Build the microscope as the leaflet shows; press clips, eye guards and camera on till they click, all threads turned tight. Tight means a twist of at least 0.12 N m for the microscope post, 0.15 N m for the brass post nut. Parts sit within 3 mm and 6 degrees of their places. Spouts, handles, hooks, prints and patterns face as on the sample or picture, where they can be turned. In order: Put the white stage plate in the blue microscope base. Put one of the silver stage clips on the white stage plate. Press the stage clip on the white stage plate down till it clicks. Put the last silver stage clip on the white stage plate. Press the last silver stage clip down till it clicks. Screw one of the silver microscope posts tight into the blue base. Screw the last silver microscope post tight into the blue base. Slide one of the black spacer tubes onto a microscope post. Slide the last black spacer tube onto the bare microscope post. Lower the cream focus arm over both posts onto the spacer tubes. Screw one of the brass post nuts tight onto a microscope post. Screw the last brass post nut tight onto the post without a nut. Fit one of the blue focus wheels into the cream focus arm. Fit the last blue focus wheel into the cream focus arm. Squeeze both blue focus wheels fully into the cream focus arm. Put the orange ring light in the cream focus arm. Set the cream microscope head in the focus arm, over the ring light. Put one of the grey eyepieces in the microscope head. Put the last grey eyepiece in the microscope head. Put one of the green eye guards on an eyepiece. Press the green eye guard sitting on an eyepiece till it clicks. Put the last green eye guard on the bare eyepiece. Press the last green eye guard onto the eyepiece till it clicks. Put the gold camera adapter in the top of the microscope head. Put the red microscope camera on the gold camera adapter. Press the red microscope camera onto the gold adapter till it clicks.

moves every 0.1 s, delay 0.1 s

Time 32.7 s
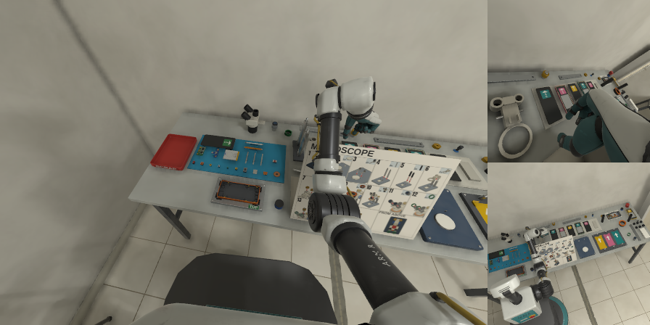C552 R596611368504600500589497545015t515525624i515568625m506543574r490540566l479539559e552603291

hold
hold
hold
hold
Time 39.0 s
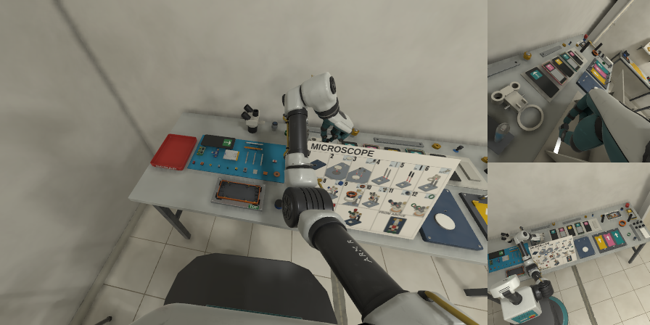C552 R577607363499600500600501506003t515533624i516557626m507545563r490543556l478542551e538598294

R524483500500479499500
R525505500500479499500
R525516500500479500500
R523521500500480500500
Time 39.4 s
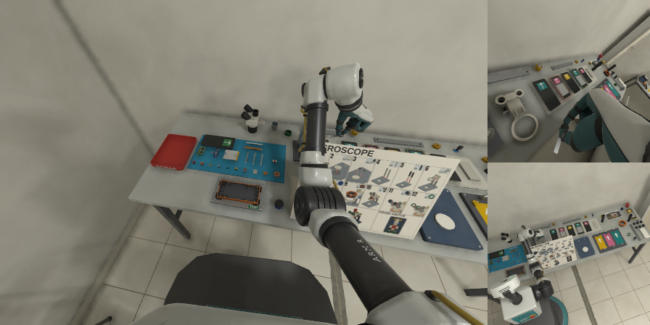C552 R587606364499600499595501533003t515533624i516557626m507545563r490543556l478542551e546602292

R521520500500482500500
R516515500501486499500
R511510499501489500500
R505505499
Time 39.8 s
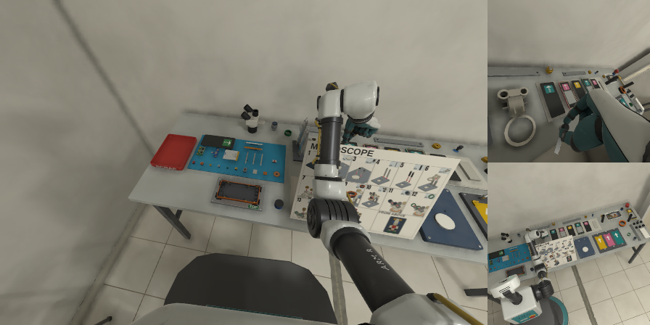C552 R594612364500600500587500550003t515533624i516557626m507545563r490543556l478542551e552606288

hold
hold
hold
hold
B500494499
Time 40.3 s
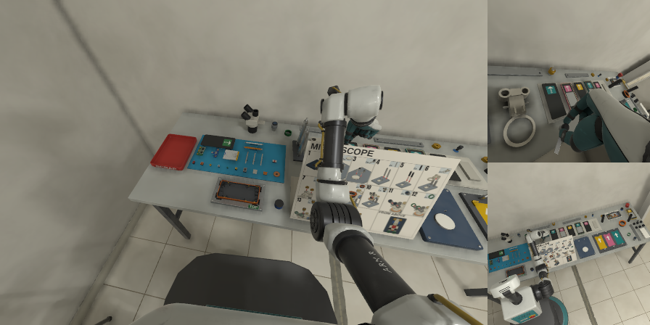C552 R595613364499600500585501553003t515533624i516557626m507545563r490543556l478542551e554608286

B500485498
B499474497
R504499498500500500500 B499465495
B498456494
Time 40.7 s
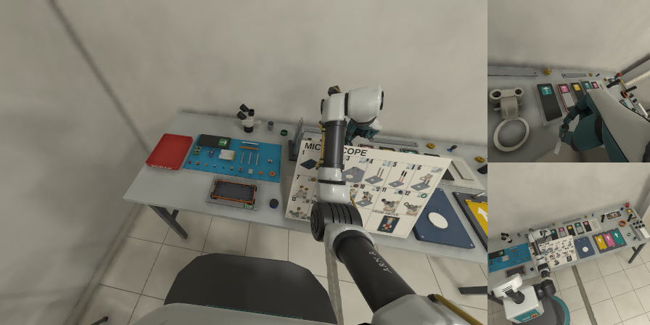C552 R596613364500600500585500553003t515533624i516557626m507545563r490543556l478542551e554608286

Rt502509497 B498451493
B498448493
B498447493
R497498500 B498449493
